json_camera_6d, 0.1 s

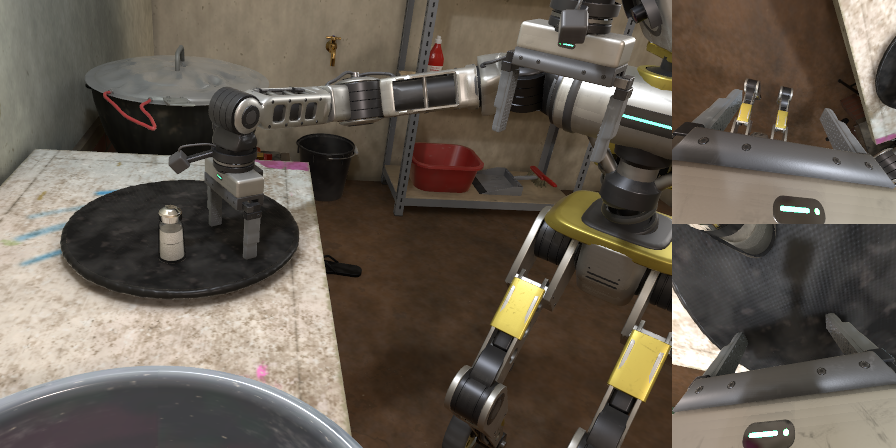R -171 16 960, -11 88 46, -59 -43 68, 110. L 249 -105 686, -10 88 47, -77 -37 52, 110. Camera 522, 10 -88 -47
{"right": {"position": [-0.171, 0.016, 0.960], "rotation": [-0.798, 0.202, -0.568, -0.593, -0.431, 0.680], "gripper": 0.110}, "left": {"position": [0.249, -0.105, 0.686], "rotation": [-0.628, 0.314, -0.712, -0.772, -0.367, 0.519], "gripper": 0.110}}

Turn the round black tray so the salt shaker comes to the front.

{"right": {"position": [-0.180, 0.005, 1.001], "rotation": [-0.802, 0.210, -0.559, -0.589, -0.433, 0.683], "gripper": 0.110}, "left": {"position": [0.248, -0.105, 0.686], "rotation": [-0.628, 0.315, -0.711, -0.772, -0.365, 0.520], "gripper": 0.110}}
